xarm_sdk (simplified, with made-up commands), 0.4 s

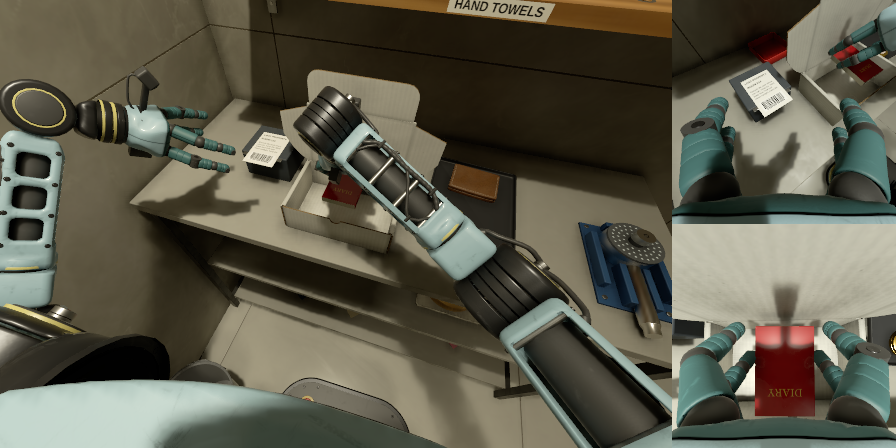R 541 109 114, 56 -3 -83, -5 -100 0, 80, tips 19 -48 131, 19 48 131, -19 41 132, -19 -40 132. L 473 368 180, 65 -50 -57, -61 -79 0, 112, tips 19 66 131, 19 -66 131, -19 -66 131, -19 66 131. Base. Head 16 54. Camera 124 22 505, 56 16 -81, 27 -96 0
right.set_servo_cartesian([540.5, 109.3, 114.1, 179.9, -34.2, -3.1])
right.set_gripper_position(610)
right.move_thumb(18.6, -48.2, 131.1)
right.move_index(18.6, 48.2, 131.2)
right.move_middle(-18.6, 41.4, 131.7)
right.move_ring(-18.6, -39.9, 131.9)
left.set_servo_cartesian([472.9, 367.9, 179.9, -179.5, -55.0, -38.3])
left.set_gripper_position(850)
left.move_thumb(18.6, 66.1, 131.0)
left.move_index(18.6, -66.2, 131.0)
left.move_middle(-18.6, -66.2, 131.0)
left.move_ring(-18.6, 66.1, 131.0)
base.move(0.0, 0.0, 0.0)
head.move(15.9, 54.0)

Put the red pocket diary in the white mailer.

right.set_servo_cartesian([540.5, 108.6, 108.5, 179.9, -34.5, -2.7])
right.set_gripper_position(613)
right.move_thumb(18.6, -48.4, 131.1)
right.move_index(18.6, 48.4, 131.3)
right.move_middle(-18.6, 26.8, 130.7)
right.move_ring(-18.6, -25.6, 130.8)
left.set_servo_cartesian([472.7, 368.7, 179.7, -179.6, -55.0, -38.3])
base.move(0.0, -0.1, 0.0)
